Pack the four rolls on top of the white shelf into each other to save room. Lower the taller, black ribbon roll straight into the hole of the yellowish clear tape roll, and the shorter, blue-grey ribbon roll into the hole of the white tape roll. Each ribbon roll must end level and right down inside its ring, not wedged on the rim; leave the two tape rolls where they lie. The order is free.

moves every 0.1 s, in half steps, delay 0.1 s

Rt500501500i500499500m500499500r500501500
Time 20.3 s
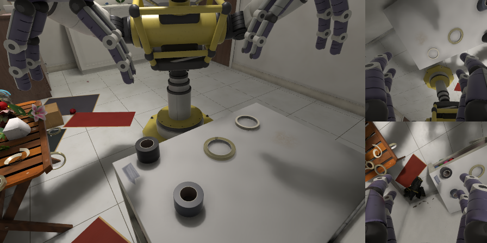C534 R439543362500600500599500512202t529383735i529616735m471616735r471384735e352480440 L578536393500600500401500488202t529617735i529383735m471383735r471617735e655473480

R503504500t500512500i500488500m500488500r500512500 L507500504
R508510500 L520500512
R520522500t500510499i500489499m500489499r500511499 L540500525
R530532499t500506499i500490499m500490499r500510499 L561500535
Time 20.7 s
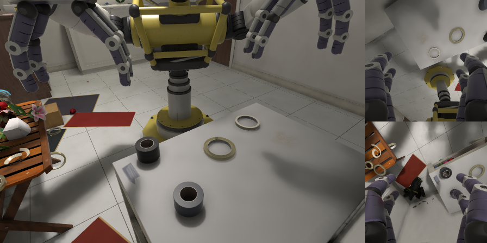C534 R440544363500600500599500512184t529395735i529605735m471605735r471395735e353480439 L581536395500600500401500488202t529617735i529383735m471383735r471617735e657473481

R538542497t500505500i500489500m500489500r500511500 L577500546e561514555
R545552498t500506500i500488500m500488500r500512500e523510481 L587500550e565518562
R550556500t500508500i500488500m500488500r500512500e526510481 L589498553e564524561
R552560500t500508500i500488500m500488500r500512500e526514478 L591498554e562526562
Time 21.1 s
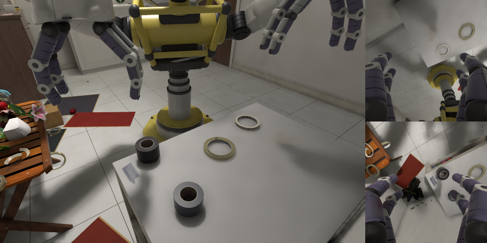C534 R449554362500600500599500512162t529403734i529591735m471591735r471409735e357482436 L598536405500600499401500488202t529617735i529383735m471383735r471617735e670476493

R552560497t500508500i500488500m500488500r500512500e527518477 L589500553e558528561
R551560498t500508500i500488500m500488500r500512500e527518477 L591500554e552530561
R550560500t500509500i500488500m500488500r500512500e526520478 L588500551e548532556
R548564498t500510500i500488500m500488500r500512500e527520477 L581500547e541530552
